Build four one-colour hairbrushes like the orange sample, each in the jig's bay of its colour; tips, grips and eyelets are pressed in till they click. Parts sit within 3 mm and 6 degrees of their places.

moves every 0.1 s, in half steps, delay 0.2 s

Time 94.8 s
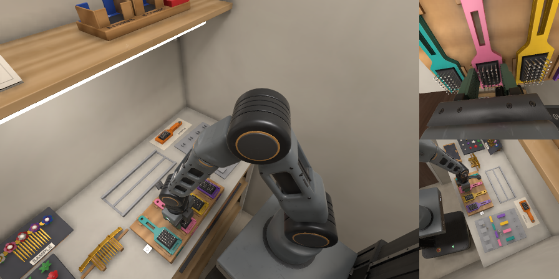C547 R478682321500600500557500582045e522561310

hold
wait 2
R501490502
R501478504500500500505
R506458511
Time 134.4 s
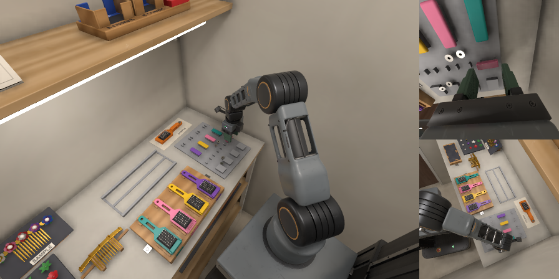C547 R528682420500600500562500579047e546576358

hold
R500504500
R500506500
R498512501
R498516501
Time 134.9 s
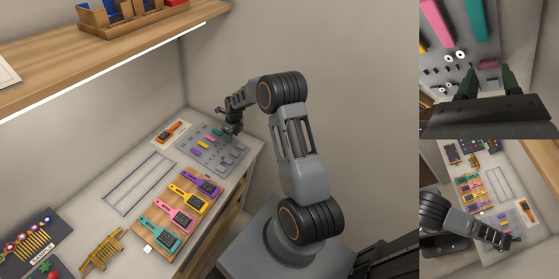C547 R528683419500600500562500579047e546577358

R499514498
R500508500
R500504500
hold
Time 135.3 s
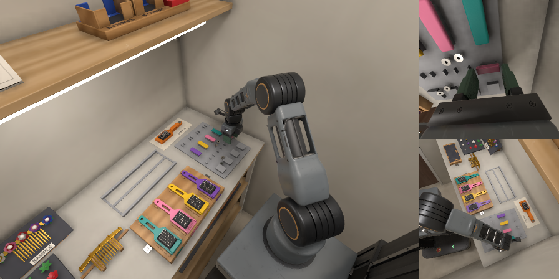C547 R528685419500600500562500579047e545578359

R500500500500500500460
R500500500500500500460
R500500500500500500460
hold
R500500500500500500460
